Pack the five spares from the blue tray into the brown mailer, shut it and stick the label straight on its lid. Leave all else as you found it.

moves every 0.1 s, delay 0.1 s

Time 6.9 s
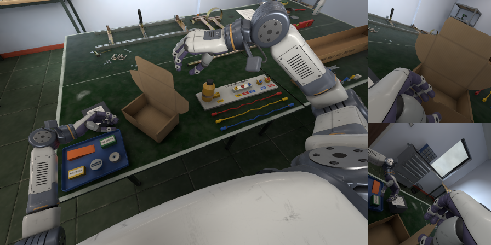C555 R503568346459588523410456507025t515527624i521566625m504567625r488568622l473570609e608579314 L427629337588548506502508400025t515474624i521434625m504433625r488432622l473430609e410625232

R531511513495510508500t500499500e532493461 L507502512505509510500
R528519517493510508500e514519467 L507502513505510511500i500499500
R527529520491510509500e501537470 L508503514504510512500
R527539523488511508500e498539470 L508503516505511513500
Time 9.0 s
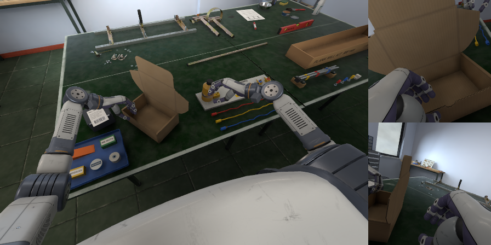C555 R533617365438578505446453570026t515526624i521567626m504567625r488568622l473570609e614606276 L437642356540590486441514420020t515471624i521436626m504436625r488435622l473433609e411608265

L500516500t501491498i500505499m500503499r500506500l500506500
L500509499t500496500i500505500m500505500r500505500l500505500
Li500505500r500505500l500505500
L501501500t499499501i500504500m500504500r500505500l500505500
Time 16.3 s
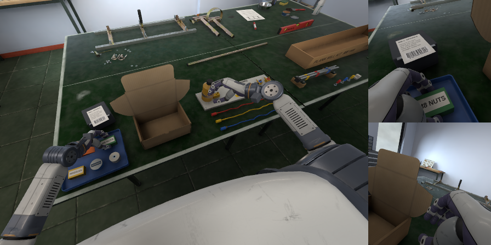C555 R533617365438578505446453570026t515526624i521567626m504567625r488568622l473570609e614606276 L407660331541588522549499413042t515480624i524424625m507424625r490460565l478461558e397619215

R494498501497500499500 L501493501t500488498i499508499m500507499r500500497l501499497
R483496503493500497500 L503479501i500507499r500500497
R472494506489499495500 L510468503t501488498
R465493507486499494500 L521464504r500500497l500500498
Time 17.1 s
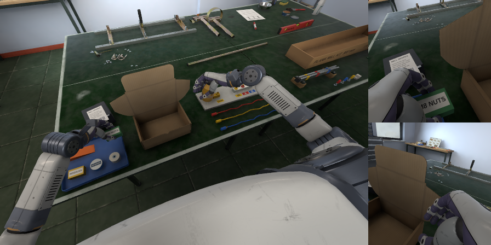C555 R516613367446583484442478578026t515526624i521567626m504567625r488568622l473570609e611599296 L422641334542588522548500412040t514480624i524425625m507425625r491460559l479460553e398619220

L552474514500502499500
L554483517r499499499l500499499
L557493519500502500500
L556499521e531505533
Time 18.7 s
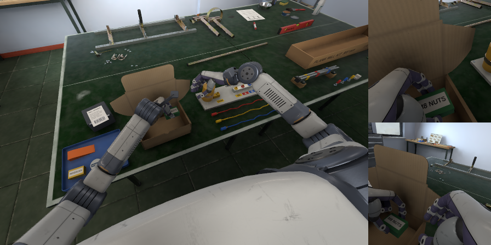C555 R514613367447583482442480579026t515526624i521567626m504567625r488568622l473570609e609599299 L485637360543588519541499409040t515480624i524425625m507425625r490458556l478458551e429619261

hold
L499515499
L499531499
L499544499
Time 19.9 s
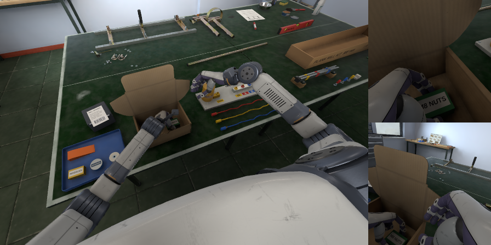C555 R514613367447583482442480579026t515526624i521567626m504567625r488568622l473570609e608599299 L484661360543588519541499409045t515483624i524423626m507423625r490458556l478458551e431623256

L500500500500500500500r500500501l500500501
Lt500501500r500500503l500502503
Lr500501504l501503504
L499493499t500501500i500499500r500501507l500501504
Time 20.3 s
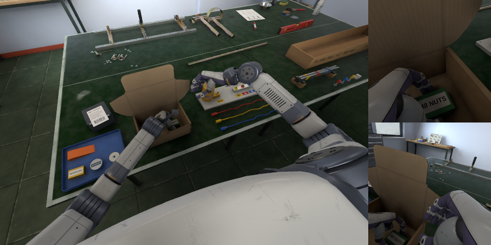C555 R514613367447583482442480579026t515526624i521567626m504567625r488568622l473570609e608599299 L484661359543588519542499409049t515485624i524421626m507421625r490458558l478459553e432623255

L498480498l500500502
L491469494r500501504l500500502
L481467487t500501500r500500502
L469470479501500501500r500500502l500500502e469499486
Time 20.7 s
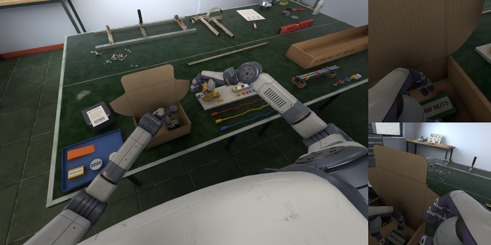C555 R514613367447583482442480579026t515526624i521567626m504567625r488568622l473570609e608599299 L481652358542588519542500409050t515485624i524420626m507421625r490460564l478460556e430623255

L462471474l500500502e463498480
L457473471e460496476
L455476470e460494472
L453482469500500500500l501500501e460493468
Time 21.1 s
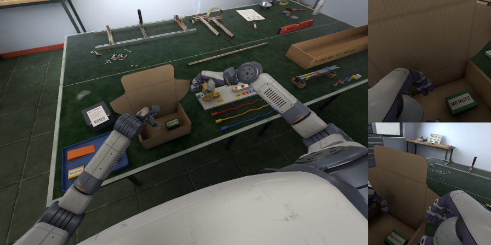C555 R514613367447583482442480579026t515526624i521567626m504567625r488568622l473570609e608599299 L466641347542589520542501409051t515486624i524420626m507421625r490460566l478460559e416622248

L452488468500501500500e459491464
L451494467e459488460
L451499468500501500500l500501500
L450503469
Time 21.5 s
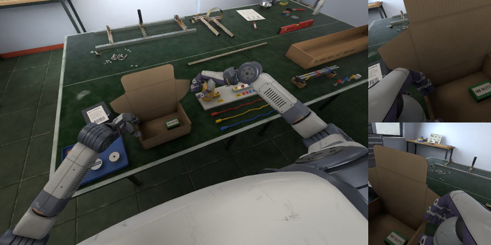C555 R514613367447583482442480579026t515526624i521567626m504567625r488568622l473570609e608599299 L447636334542589520541502409051t515486624i524420626m507421625r490460566l479460559e400618233

L450506469500501500500
L450509468
L450510468500501500500
L451511469
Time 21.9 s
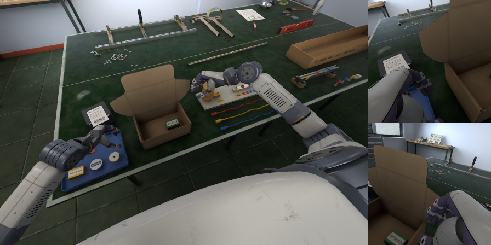C555 R514613367447583482442480579026t515526624i521567626m504567625r488568622l473570609e608599299 L427639321542589520540502408051t515486624i524420626m507421626r490460566l479461559e387610214

L451512470499501500500e474460461
L451513469
L450513469499501499500
L451513469
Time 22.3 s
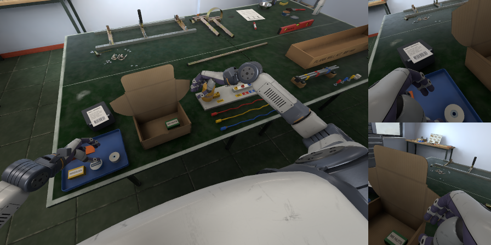C555 R514613367447583482442480579026t515526624i521567626m504567625r488568622l473570609e608599299 L407644308542589519539501408051t515486624i524420626m507421626r490460566l479461559e377595198

L451513469500501500500
L456512472
L462510477
L473507484
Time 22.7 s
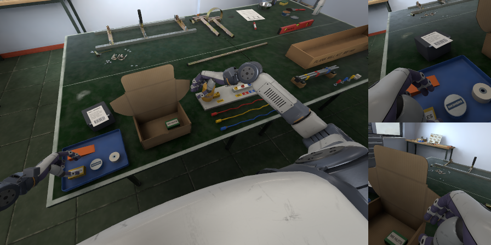C555 R514613367447583482442480579026t515526624i521567626m504567625r488568622l473570609e608599299 L389648296543589518538501407051t515486624i524420626m507421625r490460566l479461559e371577189

L487504492
hold
L501500500
hold
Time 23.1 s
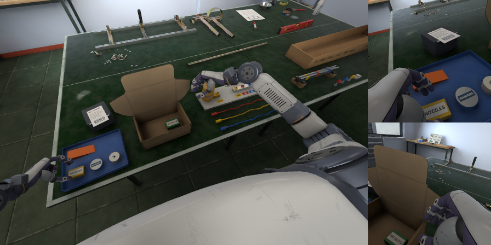C555 R514613367447583482442480579026t515526624i521567626m504567625r488568622l473570609e608599299 L384650293543589518538501407051t515486624i524420626m507421625r490460566l479461559e370572187

hold
hold
L501510501499500499500
L501520502
L500526502500501499500
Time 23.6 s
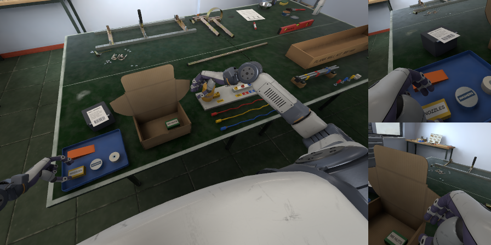C555 R514613367447583482442480579026t515526624i521567626m504567625r488568622l473570609e608599299 L384652293543588518538500407051t515486624i524420626m507421625r490460566l479461559e370576188

L500524501t500494500i500506500m499506500
L500516500500500500500t500488500i500512500m499512500
L500508499t500488500i500512500m500512500
Lt500490500i500506500m500506500
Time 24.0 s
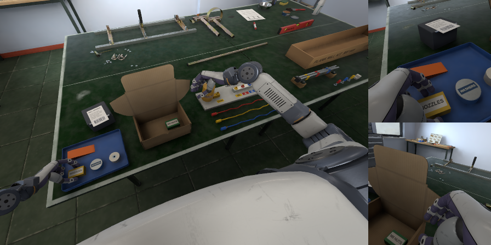C555 R514613367447583482442480579026t515526624i521567626m504567625r488568622l473570609e608599299 L384660294544588518537500407036t515479625i524428626m506428626r490460566l479461559e372581189

L500502499t500499499i499502499m500501499
Lt500494498i499504499m500504498r500500499l500499499
Lt500489497i499506498m500506497r500500497l501500497
Lt500487498i499507499m500507498
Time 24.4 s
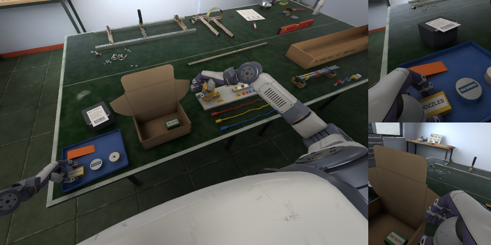C555 R514613367447583482442480579026t515526624i521567626m504567625r488568622l473570609e608599299 L384660294544588518537500407035t516479624i524429625m506429626r490460566l479461559e372581189

L502494500r500500497l501499497
L504483502t500487498i499507499r500500497l501499497
L511475508t501487497
L522475515500500499500r500500497l500500498
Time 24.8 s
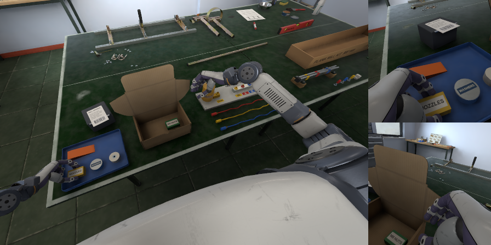C555 R514613367447583482442480579026t515526624i521567626m504567625r488568622l473570609e608599299 L385658294544588517537499407033t515478625i524430626m507430625r490460562l479460555e372579189

L533478522
L541479527r499500497l500500498
L545478530501499500500
L546479530
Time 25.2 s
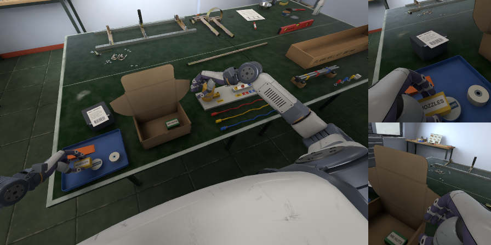C555 R514613367447583482442480579026t515526624i521567626m504567625r488568622l473570609e608599299 L396649302544588517537499407033t515478624i524430626m507430625r490460559l479460553e372584192

L546480529r500499498l500499499
L546481530
L547481530500500499500
L547482530500499499500
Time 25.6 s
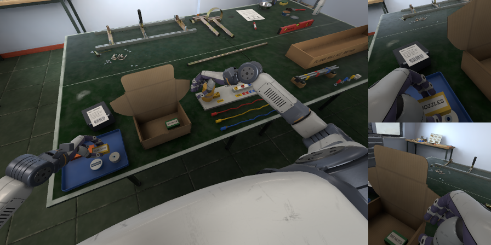C555 R514613367447583482442480579026t515526624i521567626m504567625r488568622l473570609e608599299 L417639316544588518538500408033t515478624i524430626m507430625r490459557l478459551e380602207

L548484530r500498499l500499499
L548486530e525523548
L549488531e527520549
L549491531e531518549
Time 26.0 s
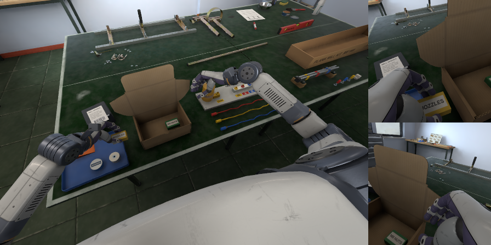C555 R514613367447583482442480579026t515526624i521567626m504567625r488568622l473570609e608599299 L434634326545587518539499408033t515478624i524430626m507430625r490458556l478458551e387610221

L550496531500499500500e535516546
L549500531
L550503531
L548505531500499501500
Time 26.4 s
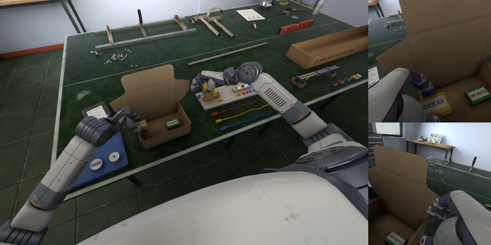C555 R514613367447583482442480579026t515526624i521567626m504567625r488568622l473570609e608599299 L454632339545587519540499408033t515478624i524430626m507430625r490457556l478458550e401617240

L549507531
L549508531e540500535
L545508527e536498530
L537506523e531496524
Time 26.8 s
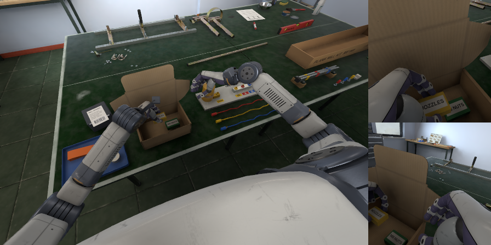C555 R514613367447583482442480579026t515526624i521567626m504567625r488568622l473570609e608599299 L473635352544588519541499409033t515478624i524430626m507430625r490457556l478458550e417619255

L524504515
L511502507
L502501501500499501500
Lt503487497m499507498
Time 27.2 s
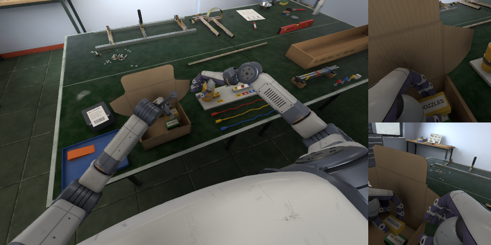C555 R514613367447583482442480579026t515526624i521567626m504567625r488568622l473570609e608599299 L484637359544588519541499409033t515478624i524430626m507430625r490457556l478458550e426618262

hold
L500501500
L499511500
L499523500
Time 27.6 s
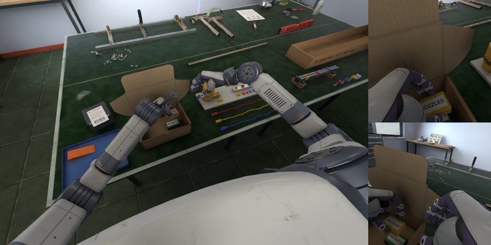C555 R514613367447583482442480579026t515526624i521567626m504567625r488568622l473570609e608599299 L484637359543588519541500409033t517478624i524430626m506430625r490457556l478458550e427618262

L499533500t500487497m500506498
L499534501
L499531500
L500523500t500490498i500505499m500504499
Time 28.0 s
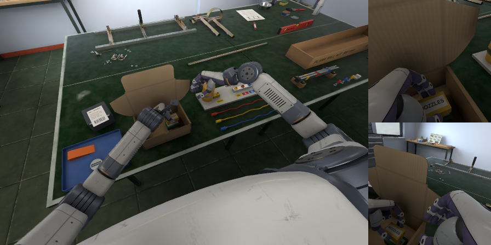C555 R514613367447583482442480579026t515526624i521567626m504567625r488568622l473570609e608599299 L484648359543588519541499409033t516478624i524430626m506430625r490457556l478458550e428620259

L500514500t500497500i500502500m500501500
L500506500t500501500i500499500m500499500
L500502500t501503500i500497500m500497500
Lt501504500i500495500m500496500
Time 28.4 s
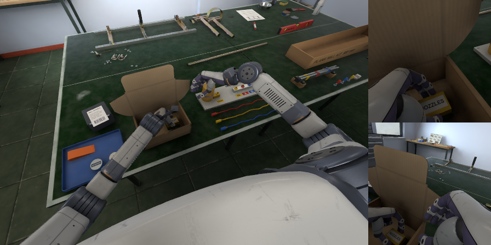C555 R514613367447583482442480579026t515526624i521567626m504567625r488568622l473570609e608599299 L484655359543588519541500409036t516480624i524429626m506429626r490457556l478458550e429622257

hold
Lt500501500i500497500m500497500r500501502l500501502
Lt499500500r500501504l500501503
L499493500r500503505l501502506e495498502
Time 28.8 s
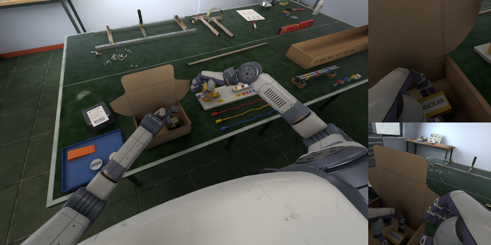C555 R514613367447583482442480579026t515526624i521567626m504567625r488568622l473570609e608599299 L484655359543588519541500409043t517483624i524424626m506425626r490458557l478459551e429622257

L498481499r500501506l500501503e493496504
L493475496t499511500i500489500m500489500e489496502
L486477490r500500504l500500502e485498496
L476481482500500501500e477500488
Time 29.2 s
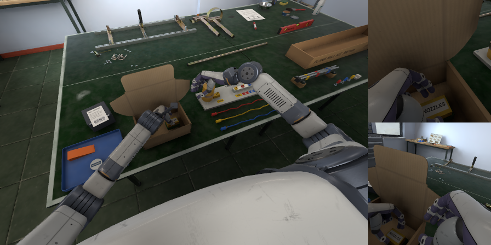C555 R514613367447583482442480579026t515526624i521567626m504567625r488568622l473570609e608599299 L483649358543588519541500409047t516484624i524422626m506422626r490460563l478460555e427620258

L467482475500500502500r500500502e469499481
L460483472500500503500t500501500l500500502
L457483470
L457485470499500502500r500500501
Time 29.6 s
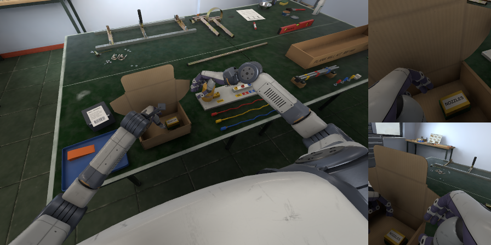C555 R514613367447583482442480579026t515526624i521567626m504567625r488568622l473570609e608599299 L471641349541589520542501409065t515493624i524413626m506414626r490460565l478460558e415620251

L456488469499500503500
L456493469l501501501e462489467
L455498469499501502500
L454503470499500502500
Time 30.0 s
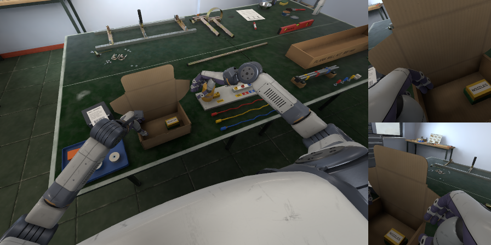C555 R514613367447583482442480579026t515526624i521567626m504567625r488568622l473570609e608599299 L453636337537591519542502409065t515494624i524413626m506414626r490460566l478460559e401617238

L454507470499500502500
L455511470498500502500
L455514470
L456515471499500501500e475474459
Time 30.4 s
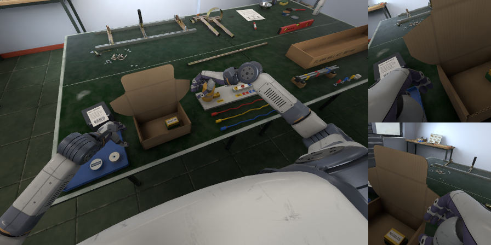C555 R514613367447583482442480579026t515526624i521567626m504567625r488568622l473570609e608599299 L434639324535592518542502409065t515493624i524413626m506414626r490460566l479461560e388611221

L456516471499500502500e476470460
L456516471498500502500
L456516470
L460515473498500501500
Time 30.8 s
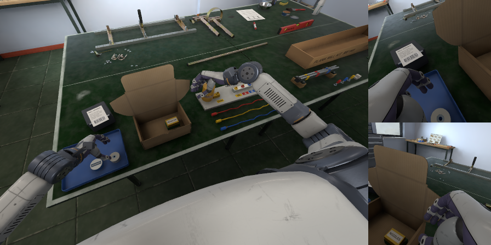C555 R514613367447583482442480579026t515526624i521567626m504567625r488568622l473570609e608599299 L417645312533593516541501409065t515493624i524413626m506414626r490460566l479461560e379600205

L467512478
L478509486499500501500
L490504494
hold
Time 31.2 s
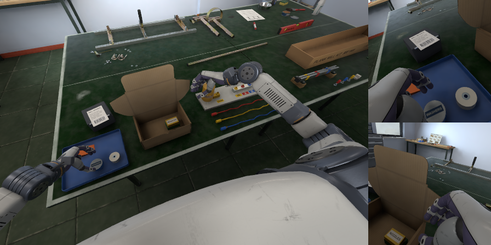C555 R514613367447583482442480579026t515526624i521567626m504567625r488568622l473570609e608599299 L403650303532594514541500409065t515493624i524413626m506414626r490460566l479461560e374589195

L500500500
hold
L500501500
L500509500
L500518501
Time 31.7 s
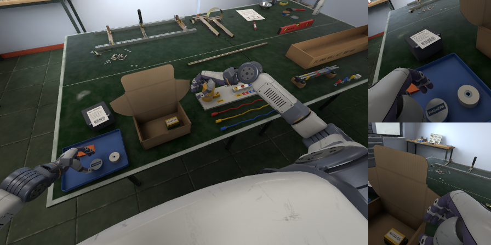C555 R514613367447583482442480579026t515526624i521567626m504567625r488568622l473570609e608599299 L403650302532594514541500409065t515493624i524413626m506414626r490460566l479461560e374589195

L501523501
L501522500500499501500t500494500i500504500m500506500
L500516499t500488500i500510500m500512500
L500509500t500488500i500511500m500512500
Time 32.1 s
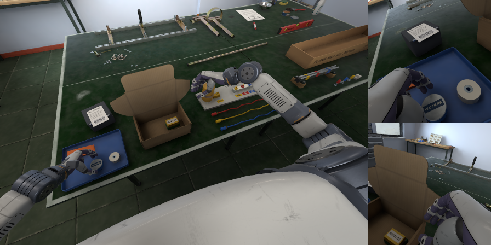C555 R514613367447583482442480579026t515526624i521567626m504567625r488568622l473570609e608599299 L403659302531594514542500409060t515491624i524415626m506416626r490460566l479461560e377594195

Lt500490500i500511500m500505500
Lt500502500m500499500
Lt500498499i500502499m500503499r500500499
Lt501492499i499503499m500506499r500500497l500499498
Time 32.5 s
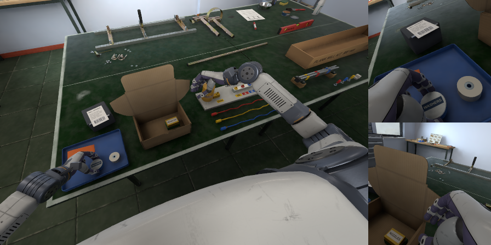C555 R514613367447583482442480579026t515526624i521567626m504567625r488568622l473570609e608599299 L403660303531594514542500409048t515486625i524424626m506423626r490460566l479461560e377595195

Lt501485498i499505499m500508498l501500497
L501493500m500506498r500500497
L503481502t501486498i499507499m500507498r500500497l501500497
L508473507
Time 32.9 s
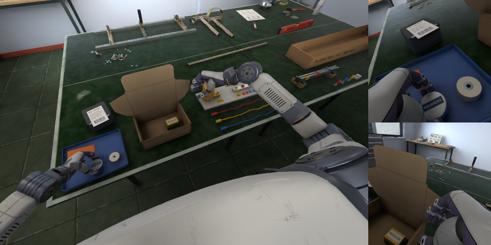C555 R514613367447583482442480579026t515526624i521567626m504567625r488568622l473570609e608599299 L403659303531594514542500409045t515484624i524424626m506425625r490460563l479461557e377595195

L517473514r500500497l500500498
L528475521r500500497l500500498
L535474528
L539474531r499499497l500499498e512523539
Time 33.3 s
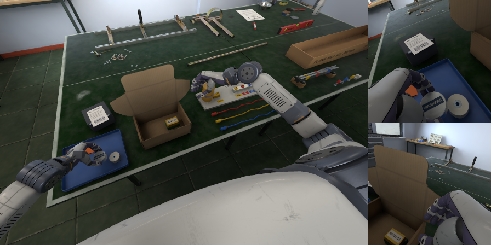C555 R514613367447583482442480579026t515526624i521567626m504567625r488568622l473570609e608599299 L411648309531594514542500409045t515484624i524424625m506425625r491460560l479461554e377596200

L541473532500501499500
L542474532
L543475532r500499498l500499499
L543478533
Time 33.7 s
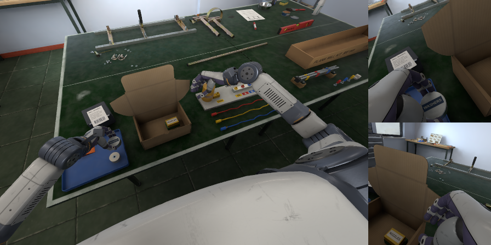C555 R514613367447583482442480579026t515526624i521567626m504567625r488568622l473570609e608599299 L427638322532594514541500409045t515484624i524424625m506425625r490459558l479460552e383606217

L545482533
L546489534t500486498r500498499l500499499
L547495534e533509548
L547502534e535507544
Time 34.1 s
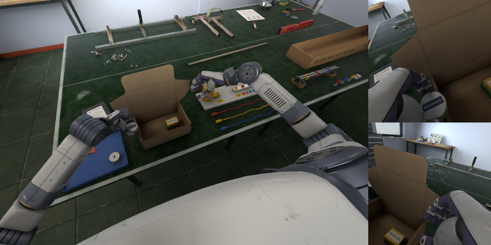C555 R514613367447583482442480579026t515526624i521567626m504567625r488568622l473570609e608599299 L446632336532594514541500409045t515484624i524424625m506425625r490458556l478458551e395612238

L545508533e537506539
L541512530e535504531
L534512524e530502524
L523508516e520501515
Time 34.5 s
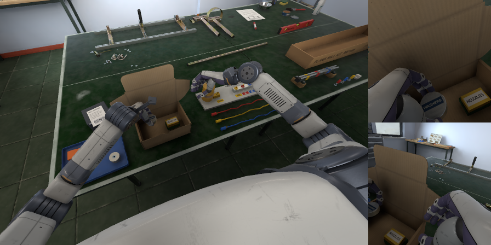C555 R514613367447583482442480579026t515526624i521567626m504567625r488568622l473570609e608599299 L463635349531594513541499409045t515484624i524424625m506425625r490457556l478458551e409615254

L511504507
hold
hold
hold
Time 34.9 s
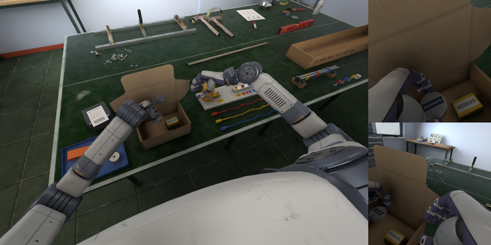C555 R514613367447583482442480579026t515526624i521567626m504567625r488568622l473570609e608599299 L467637352532594514541500409045t515484624i524424625m506425625r490457556l478458551e414615258

L500515500
L500532500
L499545498
L499546498
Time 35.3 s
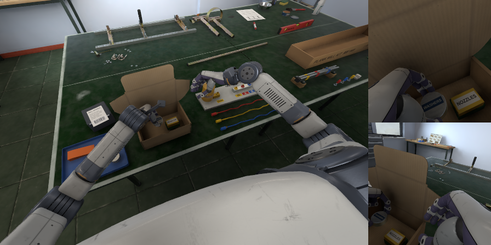C555 R514613367447583482442480579026t515526624i521567626m504567625r488568622l473570609e608599299 L467645352532594514541500409045t515484624i524424625m506425625r490457556l478458551e415617256

L499540499e504508490
L500530499t501490499i500505499m500506499e503504495
L500517500500499501500t500497500i500502500m500502500
L500508500t500501500i500499500m500499500
